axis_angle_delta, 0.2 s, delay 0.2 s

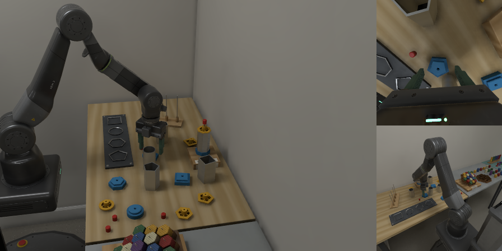R 532 40 849, 0 -1 -100, 81 -59 0, 78. Base. Camera 391 -1177 1672, 20 84 -50, 98 -21 4

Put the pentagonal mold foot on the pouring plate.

position: -0.7 0.1 0.1; rotation: 0.04 0.00 1.00 8.9
